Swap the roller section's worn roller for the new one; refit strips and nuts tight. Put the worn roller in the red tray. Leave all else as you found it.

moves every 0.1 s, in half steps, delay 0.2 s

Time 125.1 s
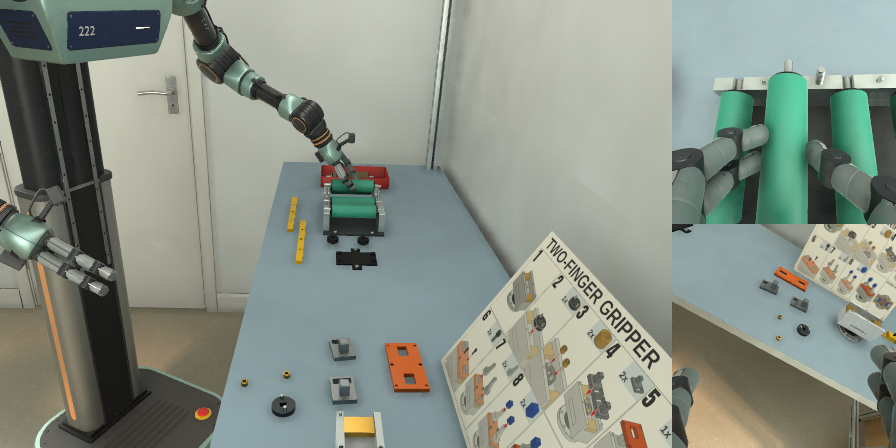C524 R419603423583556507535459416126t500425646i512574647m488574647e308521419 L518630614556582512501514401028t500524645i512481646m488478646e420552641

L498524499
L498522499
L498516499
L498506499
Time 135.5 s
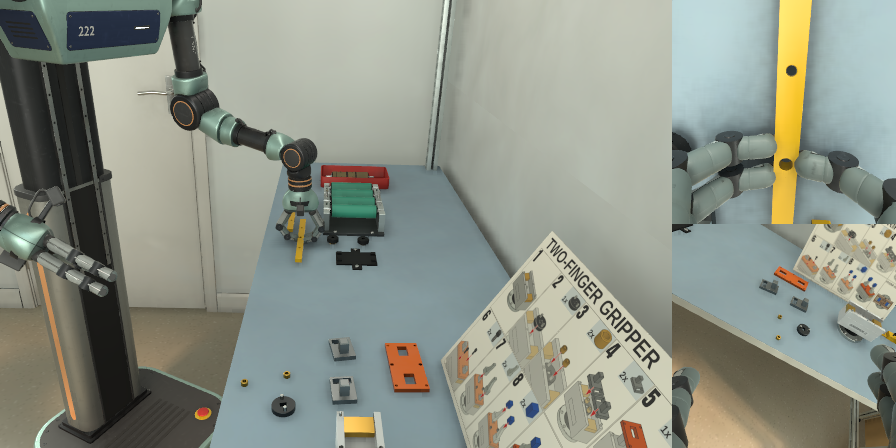C524 R419604422583556507535459416126t500425646i512574647m488574647e308521419 L485652561503600500400503499011t500516629i512487630m488487631e413576593

L499410502
L506406508
L518422519
L540446537
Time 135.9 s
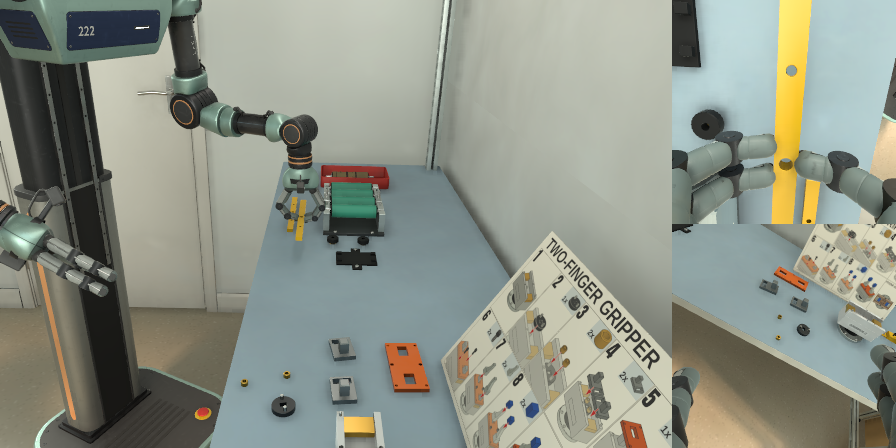C524 R419604422583556507535459416126t500425646i512574647m488574647e308521419 L485636561503600500400503499011t500516629i512487630m488487631e412575596

L562474556
L573492567
L581498571
L584498574
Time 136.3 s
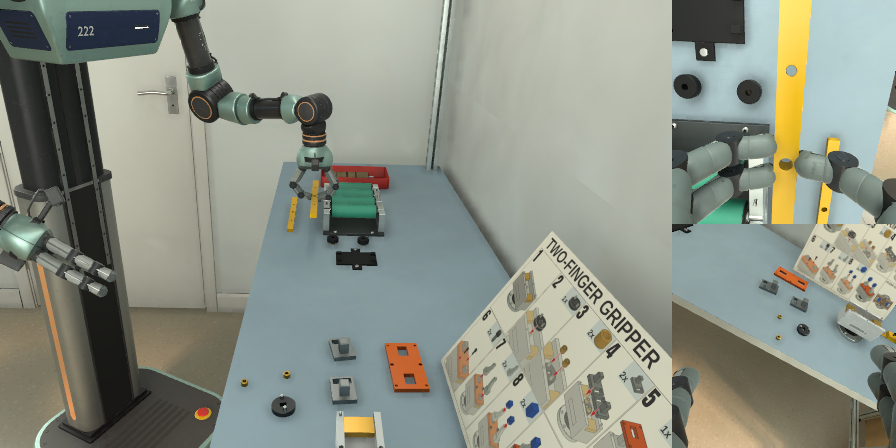C524 R419604422583556507535459416126t500425646i512574647m488574647e308521419 L495627570503600500400503499011t500516629i512487630m488487631e421572606

L582498573
L582496575
L580498573
L580498573
